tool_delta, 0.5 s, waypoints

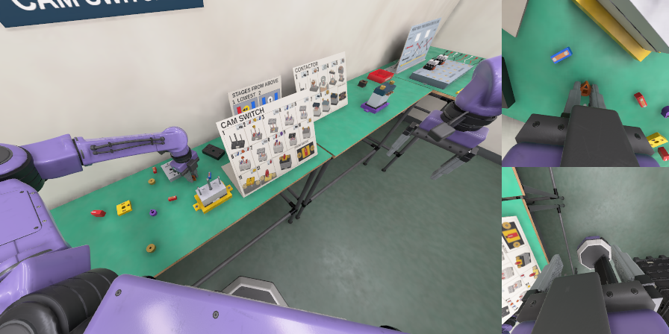R 426 329 289, 0 100 0, 65 0 -76, 94. L -247 571 415, 0 100 0, -48 0 -88, 20. Base. Camera 587, 0 77 63, 100 0 0

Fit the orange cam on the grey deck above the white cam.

L544510404501500455480 B500500500
